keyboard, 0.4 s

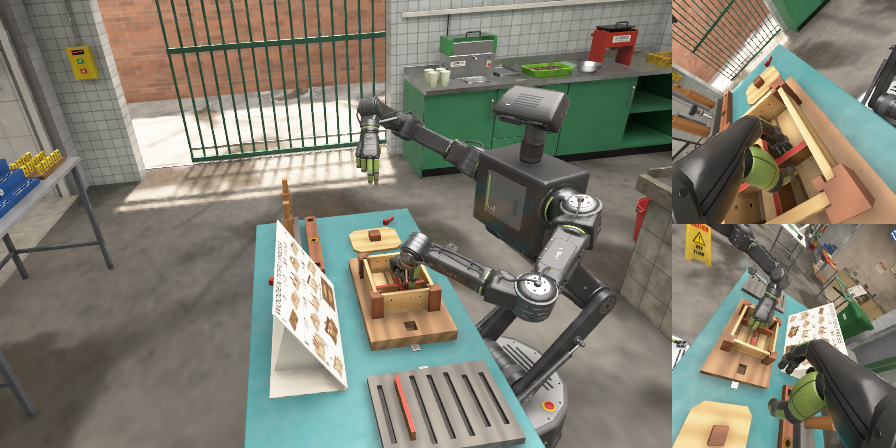R 90 596 1351, 0 100 0, -13 0 -99, 46, tips 15 16 124, 24 77 125, 6 77 125, -10 40 66, -21 39 59. L 168 829 1070, -3 100 -2, 11 -2 -99, 20, tips 16 -29 124, 24 -64 126, 6 -64 125, -10 -41 63, -22 -40 57. Base. Camera 903, -3 49 87, 100 6 0

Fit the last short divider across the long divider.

L> r13 ring 0 1 1 little 1 0 1
